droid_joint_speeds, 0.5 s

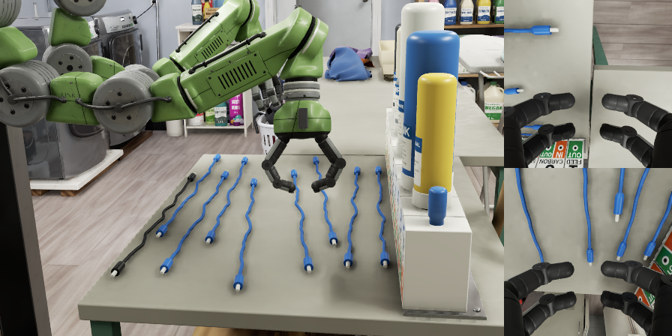R joints -7 21 50 43 100 151 109, 611 -204 112, 3 -28 -96, 99 13 0, 26, tips 18 -21 130, 18 21 130, -18 21 130, -18 -21 131. L joints 32 -15 71 71 70 -148 -57, 478 400 123, 29 0 -96, 0 100 0, 26, tips 18 21 131, 18 -21 130, -18 -21 130, -18 21 130. Torso joints 647. Base. Camera 709 -1188 463, -17 94 -29, 98 17 -4

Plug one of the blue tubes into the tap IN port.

[0.00, 0.01, -0.02, 0.01, -0.02, 0.03, -0.03, 0.79, 0.000, 0.000, 0.000, 0.000, 0.000, 0.000, 0.000, 0.000, 0.000, 0.000, 0.000, 0.000, 0.00, 0.01, -0.02, 0.02, 0.03, -0.04, 0.04, 0.79, 0.000, 0.000, 0.000, 0.000, 0.000, 0.000, 0.000, 0.000, 0.000, 0.000, 0.000, 0.000, -0.066, 0.000, 0.000, 0.000]
